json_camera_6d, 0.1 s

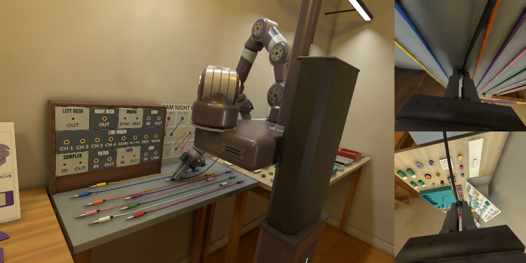R 277 -61 1224, 38 72 58, -66 -23 72, 12. L -100 213 1049, -65 75 -16, 49 25 -84, 12. Base. Camera 456, 12 -97 -21
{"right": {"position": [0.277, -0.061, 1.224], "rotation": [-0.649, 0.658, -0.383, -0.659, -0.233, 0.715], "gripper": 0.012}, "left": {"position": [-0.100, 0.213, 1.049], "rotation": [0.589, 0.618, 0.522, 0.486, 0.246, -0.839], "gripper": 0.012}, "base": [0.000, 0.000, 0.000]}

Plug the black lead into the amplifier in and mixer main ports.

{"right": {"position": [0.277, -0.061, 1.224], "rotation": [-0.649, 0.658, -0.383, -0.659, -0.234, 0.715], "gripper": 0.000}, "left": {"position": [-0.092, 0.192, 1.049], "rotation": [0.622, 0.636, 0.457, 0.399, 0.244, -0.884], "gripper": 0.000}, "base": [0.000, 0.000, 0.000]}
